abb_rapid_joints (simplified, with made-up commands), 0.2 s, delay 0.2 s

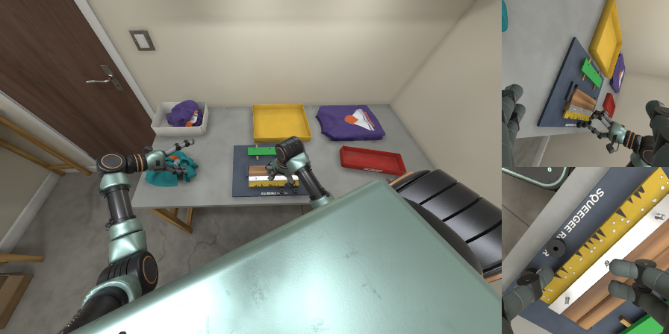R joints -6 14 115 13 -106 -17, 388 -296 882, 5 -2 -100, 92 39 4, 55, tips 0 -43 143, 12 30 132, -12 30 131. L joints 23 0 82 58 -88 109, 577 38 1008, 17 -85 -50, 10 -49 86, 126, tips 0 75 145, 12 -74 147, -12 -74 147. Torso joints 806. Base. Camera 116 -30 1554, 48 -23 -85, -42 -91 0
T_ROB_R: MoveAbsJ [-6.1,14.4,115.4,13.3,-105.8,-16.9], v10, fine, tool0;
T_ROB_R: g_MoveTo 55.5;
T_ROB_R: Set_thumb [0.0,-42.6,142.7];
T_ROB_R: Set_index [11.5,30.4,131.9];
T_ROB_R: Set_middle [-11.5,29.6,131.0];
T_ROB_L: MoveAbsJ [23.1,-0.1,82.3,57.9,-88.3,108.8], v10, fine, tool0;
T_ROB_L: g_MoveTo 126.1;
T_ROB_L: Set_thumb [0.0,75.2,145.4];
T_ROB_L: Set_index [11.5,-74.1,146.5];
T_ROB_L: Set_middle [-11.5,-74.1,146.5];
Set_torso [806.3];
Set_base [0.0,0.0,0.0];

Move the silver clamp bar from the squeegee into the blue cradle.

T_ROB_R: MoveAbsJ [-4.2,12.8,113.5,11.4,-104.6,4.4], v50, fine, tool0;
T_ROB_R: g_MoveTo 38.7;
T_ROB_R: Set_thumb [0.0,-28.6,131.1];
T_ROB_R: Set_index [11.5,28.4,130.6];
T_ROB_R: Set_middle [-11.5,26.6,131.0];
